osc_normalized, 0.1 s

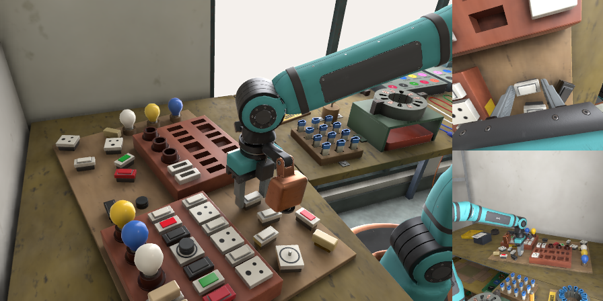R 525 -88 39, 0 0 -100, -95 -32 0, 54. Base. Camera 747 477 568, -23 -80 -56, -97 26 3

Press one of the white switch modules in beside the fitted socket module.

[0.000, 0.000, 0.000, 0.000, 0.000, 0.000, 0.35, 0.000, 0.000, 0.000]
